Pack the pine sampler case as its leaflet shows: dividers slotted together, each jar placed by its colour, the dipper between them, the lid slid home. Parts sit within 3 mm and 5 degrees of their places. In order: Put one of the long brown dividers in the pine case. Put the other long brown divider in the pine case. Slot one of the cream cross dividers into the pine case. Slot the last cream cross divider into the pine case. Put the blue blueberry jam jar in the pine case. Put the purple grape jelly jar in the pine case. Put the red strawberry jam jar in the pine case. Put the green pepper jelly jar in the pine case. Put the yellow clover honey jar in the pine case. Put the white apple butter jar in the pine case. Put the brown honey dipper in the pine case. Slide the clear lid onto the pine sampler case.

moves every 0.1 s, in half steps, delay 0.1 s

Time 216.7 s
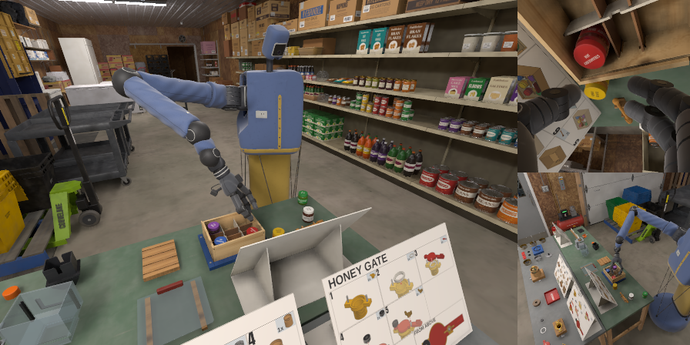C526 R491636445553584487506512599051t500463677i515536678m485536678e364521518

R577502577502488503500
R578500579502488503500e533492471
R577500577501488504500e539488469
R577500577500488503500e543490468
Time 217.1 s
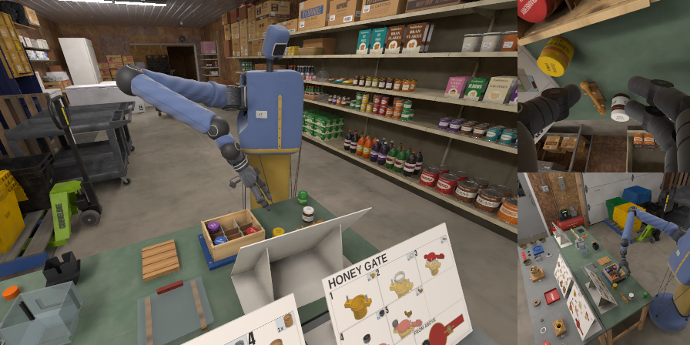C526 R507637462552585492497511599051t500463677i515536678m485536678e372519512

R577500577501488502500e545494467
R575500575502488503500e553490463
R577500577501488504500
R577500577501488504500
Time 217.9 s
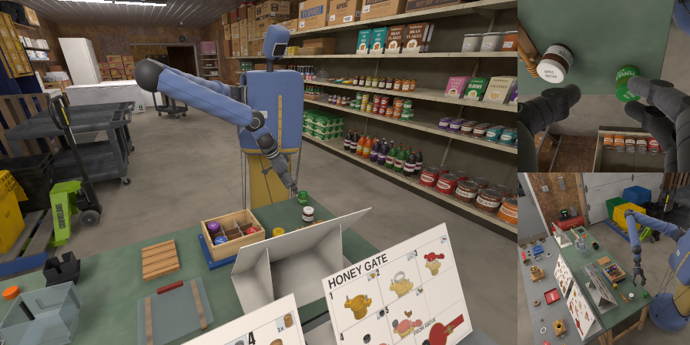C526 R539638495548588501479510597051t500463677i515536678m485536678e399513496

R556526555501490502500e563516467
R532532533501492502500
R512530516
R504518505500498500500
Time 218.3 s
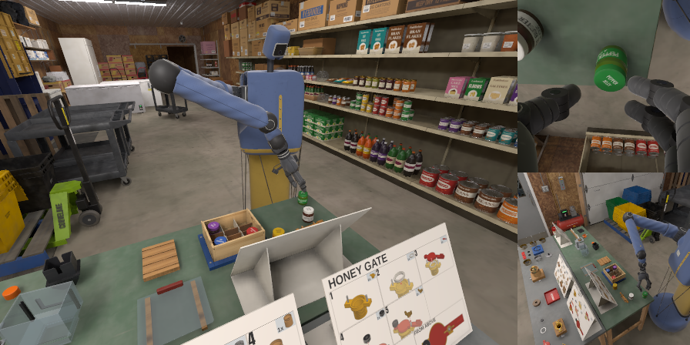C526 R549644505545589505472509596051t500463677i515536678m485536678e414514489

R501504502
hold
hold
R504508505
R505520506
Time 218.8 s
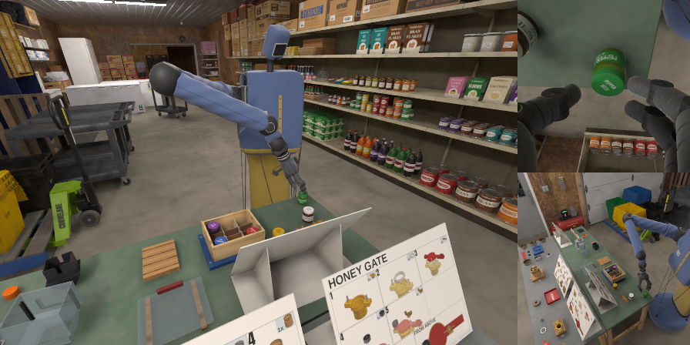C526 R549645505546589505472509596051t500463677i515536678m485536678e415517488

R503532508
R503536508
R504532505
R502524503e503518495
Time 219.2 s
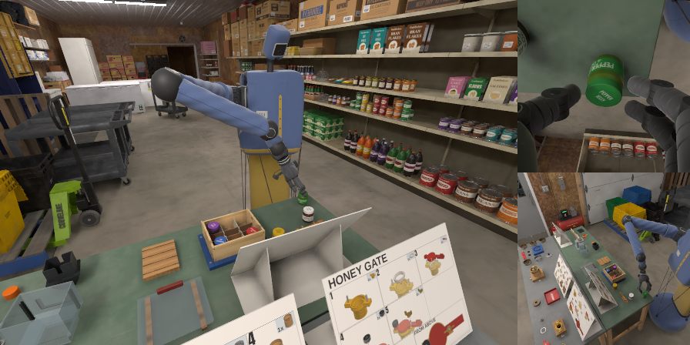C526 R549652506546589505472509596051t500463677i515536678m485536678e416522486

R501512502
hold
hold
hold
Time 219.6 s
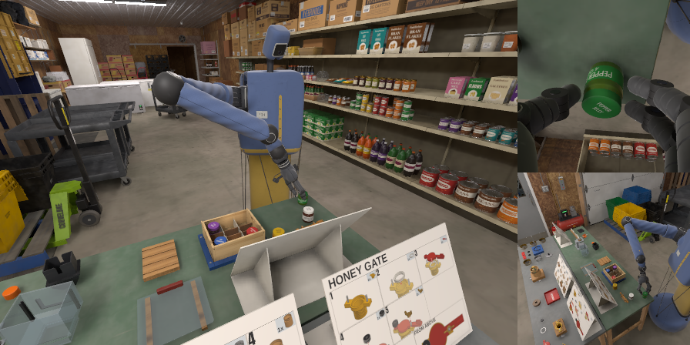C526 R549655506546589505472509596051t500463677i515536678m485536678e417524485

Rt500507500i500503500m500491500
hold
hold
Rt500503500m500494500
Rt500504499m500491499
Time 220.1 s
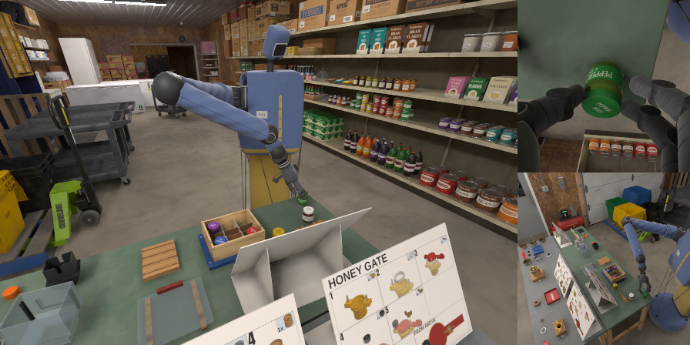C526 R549655506546589505472509596044t500468677i515538678m485530679e417524485

Rt500506498m500488498
Rt500508498m500486496
Rt500509497m500485495
Rt500511497
